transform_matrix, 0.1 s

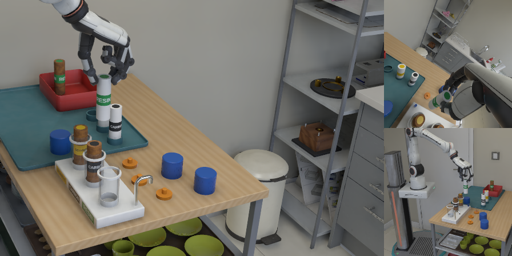R 556 -191 294, 1 0 -100, 95 -31 1, 29, tips 22 42 176, 34 93 178, 9 92 178, -14 60 80, -31 59 73. Base. Camera -385 -1318 915, 67 58 -46, 68 -73 8
matrix: 0.305 0.952 0.014 0.556 0.952 -0.305 0.004 -0.191 0.008 0.012 -1.000 0.294; gripper: 0.029; thumb: 0.022 0.042 0.176; index: 0.034 0.093 0.178; middle: 0.009 0.092 0.178; ring: -0.014 0.060 0.080; little: -0.031 0.059 0.073
base: 0.000 0.000 0.000

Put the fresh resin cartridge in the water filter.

matrix: 0.363 0.932 0.001 0.523 0.932 -0.363 -0.005 -0.237 -0.005 0.003 -1.000 0.296; gripper: 0.014; thumb: 0.022 0.053 0.173; index: 0.032 0.088 0.177; middle: 0.009 0.087 0.176; ring: -0.014 0.061 0.079; little: -0.030 0.059 0.073
